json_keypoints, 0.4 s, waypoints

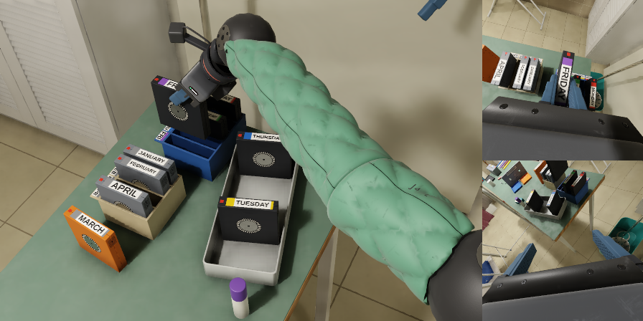R 806 -99 272, 41 64 -65, 75 -65 -16, 110. L 1098 232 208, 68 -1 -74, -2 -100 0, 22. Camera 605 829 887, 36 -56 -75, -88 -47 -7
{"right": {"points": [756.8, -175.4, 349.6, 757.9, -57.0, 281.8, 855.0, -141.0, 261.2]}, "left": {"points": [1016.8, 233.6, 296.2, 1097.6, 211.5, 207.8, 1098.4, 253.3, 208.0]}}

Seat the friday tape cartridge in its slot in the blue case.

{"right": {"points": [757.2, -175.2, 349.4, 758.3, -56.7, 281.6, 855.3, -140.7, 261.0]}, "left": {"points": [1018.0, 234.4, 238.2, 1099.1, 222.5, 150.0, 1099.5, 242.5, 149.9]}}
